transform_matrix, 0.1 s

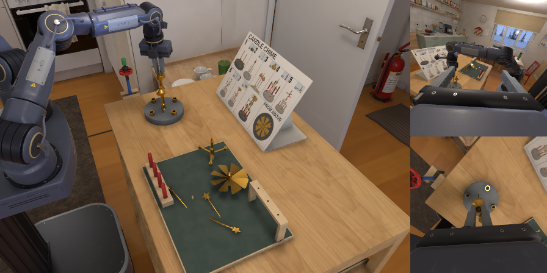R 555 76 189, 6 4 -100, 79 -61 2, 11. L 286 295 458, 36 -93 -9, -92 -37 13, 110. Base. Camera 260 -1010 827, 30 68 -66, 91 -42 -1
right matrix: 0.610 0.790 0.058 0.555 0.789 -0.613 0.044 0.076 0.070 0.019 -0.997 0.189; gripper: 0.011
left matrix: 0.154 -0.922 0.355 0.286 -0.041 -0.365 -0.930 0.295 0.987 0.128 -0.094 0.458; gripper: 0.110
base: 0.000 0.000 0.000

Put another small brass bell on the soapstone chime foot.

right matrix: 0.610 0.790 0.057 0.556 0.789 -0.613 0.044 0.076 0.070 0.018 -0.997 0.183; gripper: 0.009
left matrix: 0.153 -0.924 0.351 0.287 -0.044 -0.361 -0.931 0.294 0.987 0.127 -0.096 0.458
